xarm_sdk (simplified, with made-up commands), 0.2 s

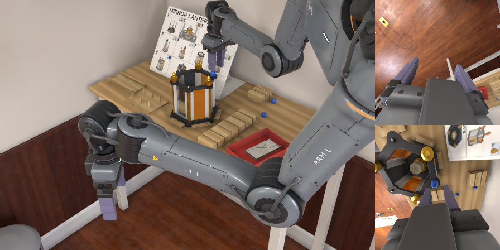R 263 -658 203, 1 -2 -100, -67 -75 1, 34. L 497 62 247, 0 0 -100, 0 -100 0, 94. Base. Camera 282 712 917, 6 -81 -58, -100 -5 -3
right.set_servo_cartesian([262.6, -658.4, 203.4, 179.3, -1.2, -41.7])
right.set_gripper_position(308)
left.set_servo_cartesian([496.7, 62.2, 246.7, 180.0, 0.0, 0.0])
left.set_gripper_position(850)
base.move(0.0, 0.0, 0.0)

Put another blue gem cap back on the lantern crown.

right.set_servo_cartesian([224.8, -651.6, 194.3, 177.4, -5.2, -41.7])
left.set_servo_cartesian([496.2, 62.9, 246.6, 180.0, 0.0, 0.0])
base.move(-0.1, 0.0, 0.0)
